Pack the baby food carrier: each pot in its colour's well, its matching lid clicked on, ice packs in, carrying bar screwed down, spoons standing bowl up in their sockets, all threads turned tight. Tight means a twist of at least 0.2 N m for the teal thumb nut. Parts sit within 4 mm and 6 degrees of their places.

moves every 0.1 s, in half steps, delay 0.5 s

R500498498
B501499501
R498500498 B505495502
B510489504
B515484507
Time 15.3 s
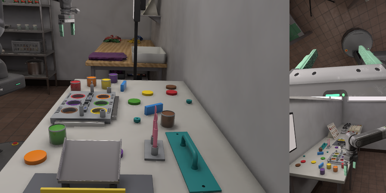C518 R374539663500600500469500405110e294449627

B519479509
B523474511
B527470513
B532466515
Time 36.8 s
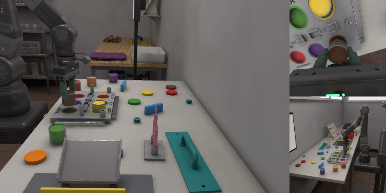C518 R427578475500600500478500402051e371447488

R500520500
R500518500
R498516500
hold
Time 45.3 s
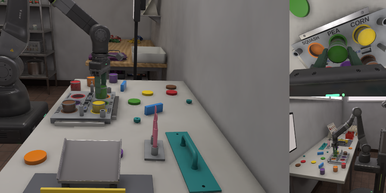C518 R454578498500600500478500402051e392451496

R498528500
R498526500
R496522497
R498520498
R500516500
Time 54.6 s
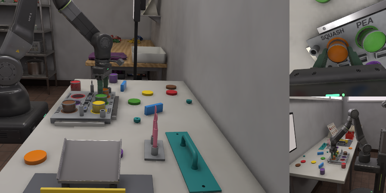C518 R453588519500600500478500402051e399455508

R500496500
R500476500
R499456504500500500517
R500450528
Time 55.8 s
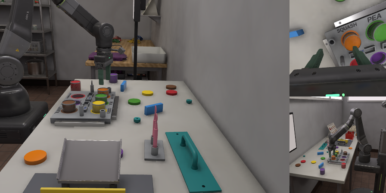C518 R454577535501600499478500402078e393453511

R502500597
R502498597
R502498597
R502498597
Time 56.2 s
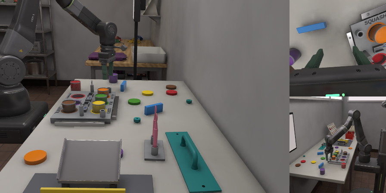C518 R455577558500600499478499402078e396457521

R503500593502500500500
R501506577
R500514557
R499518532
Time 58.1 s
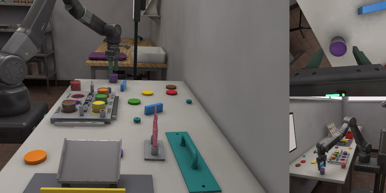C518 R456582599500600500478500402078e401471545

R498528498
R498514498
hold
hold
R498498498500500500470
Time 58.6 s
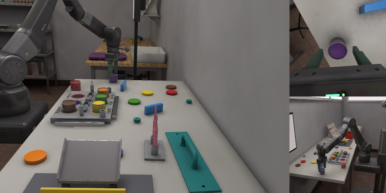C518 R456588599500600500478500402078e402473547

hold
hold
hold
hold
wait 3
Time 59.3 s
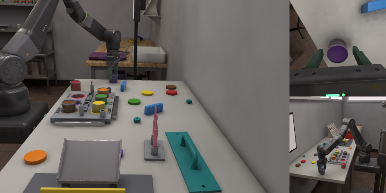C518 R456590599500600500478500402078e402474548

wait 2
R498478498
R497454495
R495428481
R489414464
R481420439
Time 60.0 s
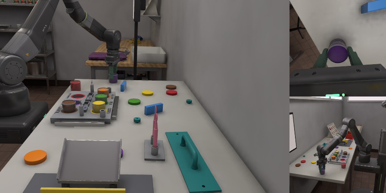C518 R456590599500600500478500402051e402474548

R475440420
R473462405
R470478399
R468486398
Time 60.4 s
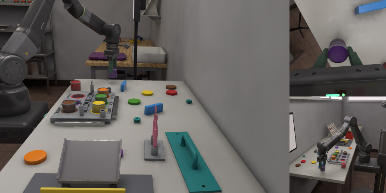C518 R455576595500600500478500402051e398467541

R468486398
R469488396
R471488397
R471488397
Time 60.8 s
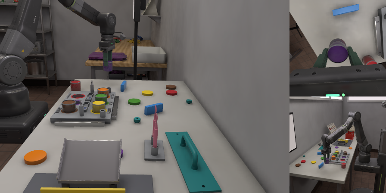C518 R449567575500600500478500402051e390457525

R470486399
R470486399
R470488399
R471488397
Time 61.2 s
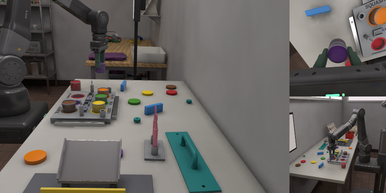C518 R442564553500600500478500402051e382450510

R471488397
R470492399
R472500401
R475524407
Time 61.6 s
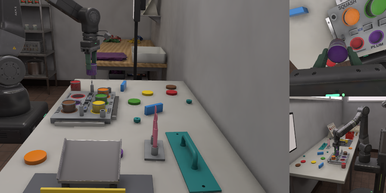C518 R436562531500600501478501402051e371447495

R479548420
R485562447
R494564473
R499550490
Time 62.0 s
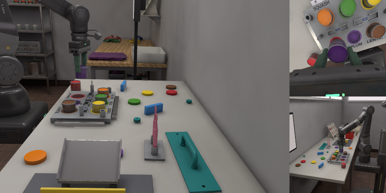C518 R429561508500600501478501402051e359446486

R499530496
R498514500
hold
hold
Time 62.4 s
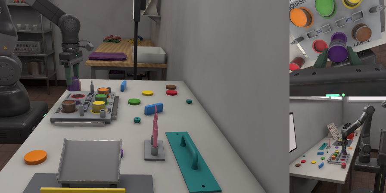C518 R425573496500600500478500402051e364446488

hold
hold
hold
R502500500
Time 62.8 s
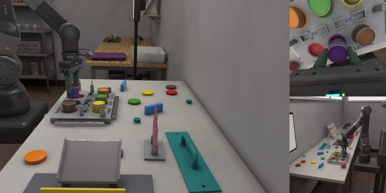C518 R425578496500600500478500402051e368446490

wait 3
R500512500
R500524502500498500500
R502528502
R500526500
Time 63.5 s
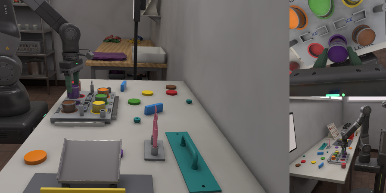C518 R425578496500600500478500402051e369446490

R498522498
R498520498
R500518500
R500514500
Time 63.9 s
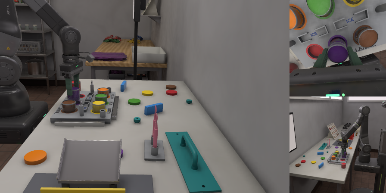C518 R426582496500600500479500402051e374447492

R500508500
hold
hold
R500502500500500500510
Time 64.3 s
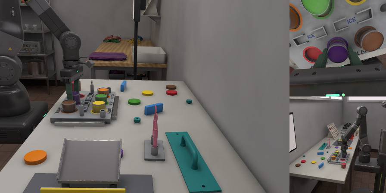C518 R426587496500600500479500402051e380448495

hold
hold
hold
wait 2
R498486500
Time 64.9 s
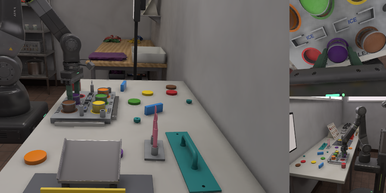C518 R426588496500600500479500402051e381448495

R500464500
R496452516500504500517
R488454543500512500500
R482468568500518500500
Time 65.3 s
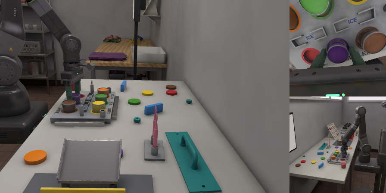C518 R426588496500600500479500402061e382448496

R479484586500522500500
R480496596502526500500
R478502598502526502500
R478502598502526502500
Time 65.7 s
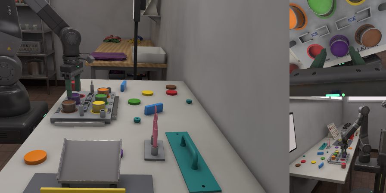C518 R424579500500600500475500403061e370446491

R477500600502526500500
R475500599502526500500
R476500598502526500500
R479506586502524500500
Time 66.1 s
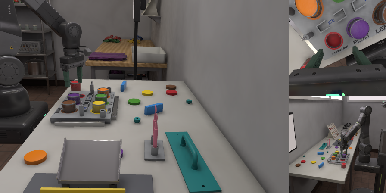C518 R420577520500600499458500409078e369447494

R484514570502518500500
R489518547502512500500
R495520521
R499516506502502500500
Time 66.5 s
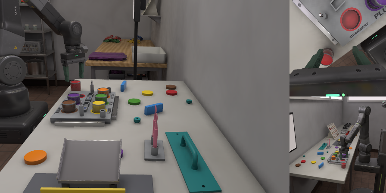C518 R415577542500600500441500420078e371448502

R500508500
hold
hold
R500518498
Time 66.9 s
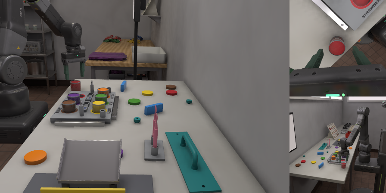C518 R412581553500600500433500426078e374449511

R500536498500500502500
R500538498
R500528498
R500514498
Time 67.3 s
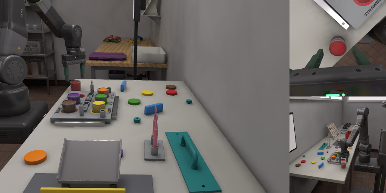C518 R412582553500600500433501426078e374450512

hold
hold
R500500498500500500471
hold
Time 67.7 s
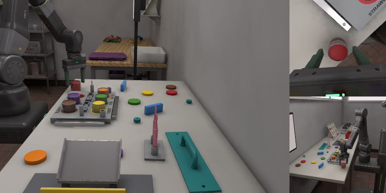C518 R412589553499600500433500426078e378452519

hold
hold
R498498498
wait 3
R500478498
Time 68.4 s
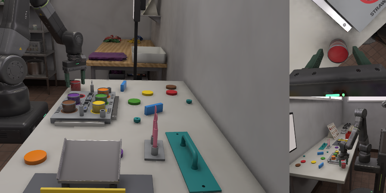C518 R412590553499600500433500426072e378452520

R503454492
R508432473
R515424452
R525442427
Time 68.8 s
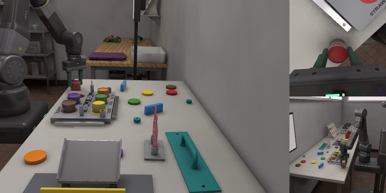C518 R412590553499600500433500426051e378452520

R532470408
R535488398
R535498400
R529510413
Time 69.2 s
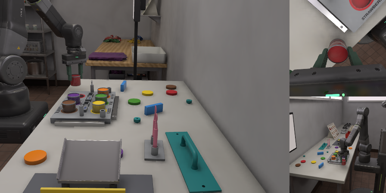C518 R414577548499600500433500426051e372448505

R522518432
R514522460
R507524483
hold
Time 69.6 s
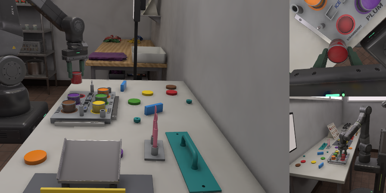C518 R421573527499600501433500426051e368446494

R498504498
hold
hold
R502512500
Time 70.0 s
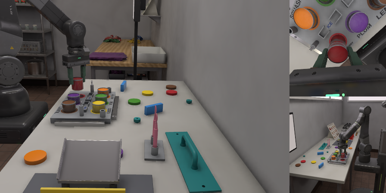C518 R425577517499600500433500426051e371447495

R502524500500500498500
R500528500
R498524500
R498522500
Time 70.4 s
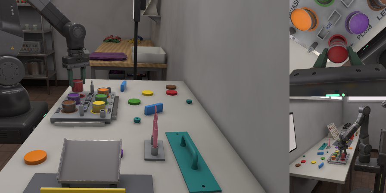C518 R424578517499600500433500426051e372447495

R500520500
R500518498
R500514498
R498508500
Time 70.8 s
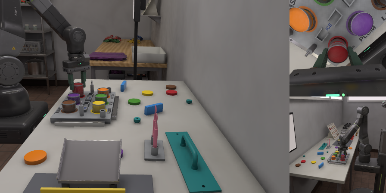C518 R424584517500600500433500426051e377448499

hold
hold
hold
R500502498500500500510
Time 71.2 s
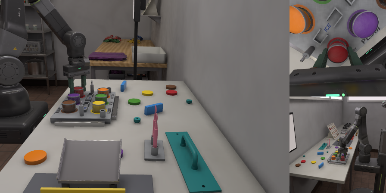C518 R425588517500600500433500426051e381449503

hold
hold
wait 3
R500486500
R500464500
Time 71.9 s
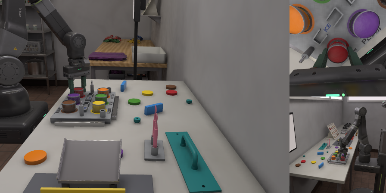C518 R424588517500600500433500426052e381449503

R504440499500500500521
R514422498
R535426499
R563448499
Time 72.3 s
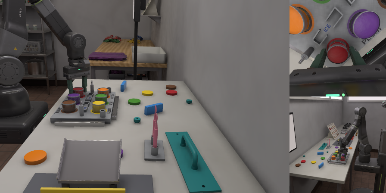C518 R425587517500600500433500426061e380449502

R587474499
R597498498
R597512498
R597518498
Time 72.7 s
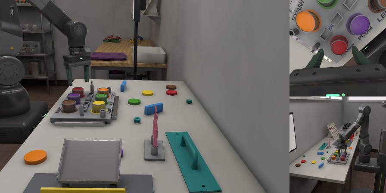C518 R428572517500600500433501426082e370447493

R595518498
R595516498
R595516498
R595518498
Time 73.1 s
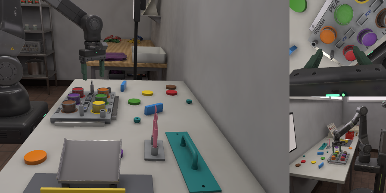C518 R448570517500600500433500426082e383449499

R589528499
R579542499
R559552498
R535556499
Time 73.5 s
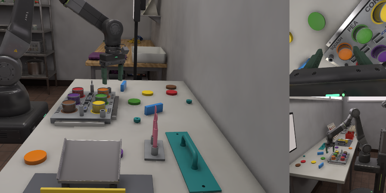C518 R470574516499600500433500426082e401455504

R514548500
R504534499
R500518498
R498506500
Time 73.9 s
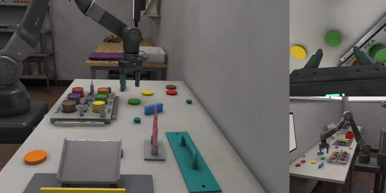C518 R487583516499600500433500426082e418464508

hold
hold
hold
hold
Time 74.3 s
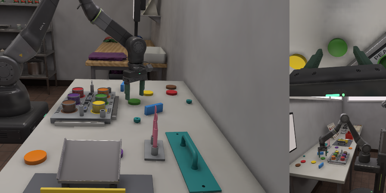C518 R490591516500600500433500426082e424468510

hold
R496498497
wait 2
R498498500
hold
R498500500
R498512502
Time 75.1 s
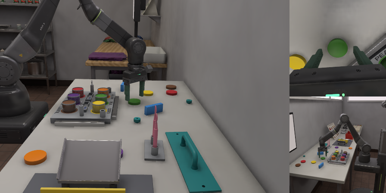C518 R490591516500600500433500426082e423468510

R499524504
R500526502
R498520500
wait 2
R498500500500500500473
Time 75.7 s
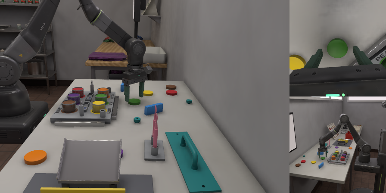C518 R489594517500600500433500426082e425469510

hold
hold
hold
hold
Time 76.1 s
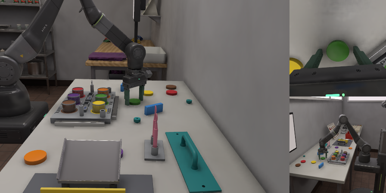C518 R489597517500600500433500426082e426470511

hold
hold
hold
R498480498
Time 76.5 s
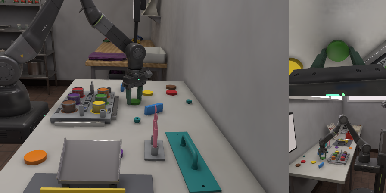C518 R489597517500600500433500426058e427471511

R496460497
R485438492
R470424484
R449430472
R433448464
R423466456
R420480454
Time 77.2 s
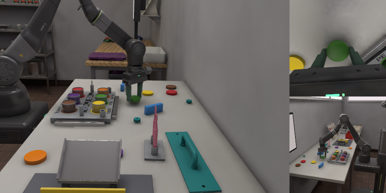C518 R488589516500600500433500426058e422467509

R418486454
R420488456
R431496464
R445504472
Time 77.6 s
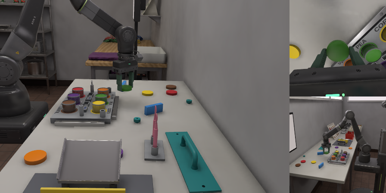C518 R475578509500600500433500426058e406457503

R470512484
R489514492
R496510497
hold
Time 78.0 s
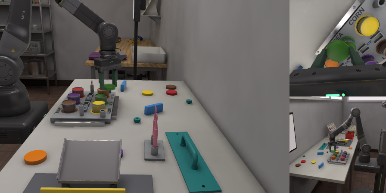C518 R458576500500600500433500426058e393451497

hold
R500510500500498500500
R500520500
R500522500
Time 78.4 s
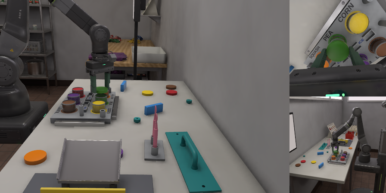C518 R454578497500600500433500426058e392451496

R498518500
R498516500
R498512500
R498508500
R498502500
